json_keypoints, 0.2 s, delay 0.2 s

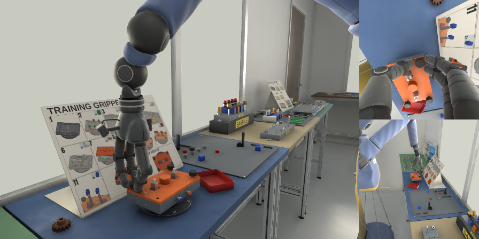R 620 255 80, 4 -2 -100, 95 -30 4, 25, tips 0 -24 177, 15 23 178, -15 23 178. Base. Camera 185 646 342, 59 -79 -19, -80 -60 -1
{"arm": {"points": [615.6, 257.4, 199.6, 598.9, 262.1, 78.8, 641.4, 248.9, 80.6], "thumb": [0.0, -24.1, 176.5], "index": [15.2, 23.0, 177.8], "middle": [-15.2, 23.0, 178.2]}, "base": [0.0, 0.0, 0.000]}

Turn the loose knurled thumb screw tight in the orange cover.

{"arm": {"points": [615.2, 255.4, 198.7, 603.7, 256.6, 78.2, 635.5, 253.1, 79.4], "thumb": [0.0, -16.5, 176.5], "index": [15.2, 16.7, 177.8], "middle": [-15.2, 15.1, 178.3]}}
